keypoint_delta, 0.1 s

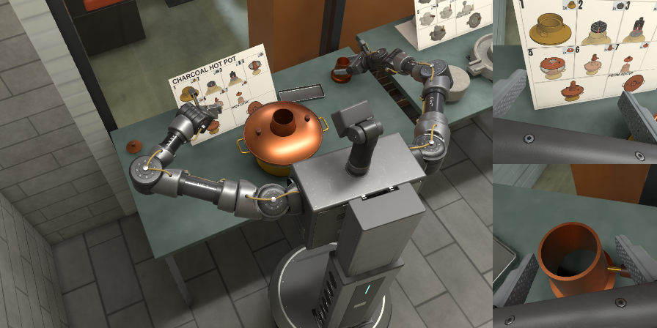R 366 1555 1559, -66 58 47, 59 0 81, 92. L -224 1364 1166, -8 63 77, 99 0 11, 110. Base. Camera 1623, -4 83 55, 100 4 0

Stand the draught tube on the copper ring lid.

R490510507500501501501500501 L500500500 B500500500
